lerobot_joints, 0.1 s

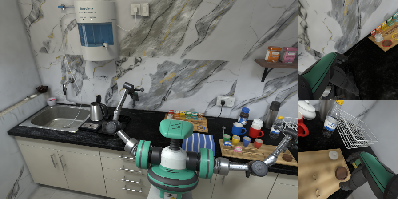R joints 145 94 -81 57 59 -85 4, 378 -806 104, 2 -1 -100, 64 -77 2, 73, tips 16 3 124, 24 90 126, 7 90 126, -10 40 66, -21 39 60. L joints 144 61 -61 85 86 -115 22, 491 365 307, 0 0 -100, -100 0 0, 96, tips 15 12 123, 21 -106 124, 4 -106 125, -13 -107 122, -28 -104 102. Torso joints 87. Base. Camera -796 -23 1010, 88 18 -45, 20 -98 -1
{"right_j1.pos": 144.5, "right_j2.pos": 93.7, "right_j3.pos": -80.9, "right_j4.pos": 57.2, "right_j5.pos": 59.1, "right_j6.pos": -85.3, "right_j7.pos": 4.1, "right_grip.pos": 76, "right_thumb_x.pos": 15.5, "right_thumb_y.pos": 2.8, "right_thumb_z.pos": 124.4, "right_index_x.pos": 23.9, "right_index_y.pos": 90.5, "right_index_z.pos": 125.6, "right_middle_x.pos": 6.8, "right_middle_y.pos": 90.3, "right_middle_z.pos": 125.8, "right_ring_x.pos": -9.6, "right_ring_y.pos": 40.3, "right_ring_z.pos": 65.8, "right_little_x.pos": -21.0, "right_little_y.pos": 39.2, "right_little_z.pos": 60.0, "left_j1.pos": 144.0, "left_j2.pos": 61.3, "left_j3.pos": -61.2, "left_j4.pos": 84.8, "left_j5.pos": 85.5, "left_j6.pos": -115.1, "left_j7.pos": 22.1, "left_grip.pos": 100, "left_thumb_x.pos": 15.1, "left_thumb_y.pos": 12.0, "left_thumb_z.pos": 123.1, "left_index_x.pos": 21.1, "left_index_y.pos": -105.7, "left_index_z.pos": 124.2, "left_middle_x.pos": 4.0, "left_middle_y.pos": -106.2, "left_middle_z.pos": 125.3, "left_ring_x.pos": -12.5, "left_ring_y.pos": -106.9, "left_ring_z.pos": 121.5, "left_little_x.pos": -28.1, "left_little_y.pos": -104.4, "left_little_z.pos": 102.2, "t1.pos": 87.1, "forward.pos": 0.0, "left.pos": 0.0, "turn_left.pos": 0.0}

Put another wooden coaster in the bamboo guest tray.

{"right_j1.pos": 142.1, "right_j2.pos": 95.6, "right_j3.pos": -83.1, "right_j4.pos": 55.7, "right_j5.pos": 61.6, "right_j6.pos": -80.2, "right_j7.pos": 3.2, "right_grip.pos": 76, "right_thumb_x.pos": 15.4, "right_thumb_y.pos": 3.0, "right_thumb_z.pos": 124.4, "right_index_x.pos": 23.8, "right_index_y.pos": 90.6, "right_index_z.pos": 125.6, "right_middle_x.pos": 6.7, "right_middle_y.pos": 90.4, "right_middle_z.pos": 125.8, "right_ring_x.pos": -9.7, "right_ring_y.pos": 40.5, "right_ring_z.pos": 65.9, "right_little_x.pos": -21.5, "right_little_y.pos": 39.8, "right_little_z.pos": 59.2, "left_j1.pos": 144.2, "left_j2.pos": 61.2, "left_j3.pos": -61.1, "left_j4.pos": 84.7, "left_j5.pos": 85.5, "left_j6.pos": -115.2, "left_j7.pos": 22.1, "left_grip.pos": 100, "left_thumb_x.pos": 15.1, "left_thumb_y.pos": 12.0, "left_thumb_z.pos": 123.1, "left_index_x.pos": 21.1, "left_index_y.pos": -105.7, "left_index_z.pos": 124.2, "left_middle_x.pos": 4.0, "left_middle_y.pos": -106.2, "left_middle_z.pos": 125.3, "left_ring_x.pos": -12.5, "left_ring_y.pos": -106.9, "left_ring_z.pos": 121.5, "left_little_x.pos": -28.1, "left_little_y.pos": -104.4, "left_little_z.pos": 102.2, "t1.pos": 86.9, "forward.pos": 0.0, "left.pos": 0.1, "turn_left.pos": 0.0}
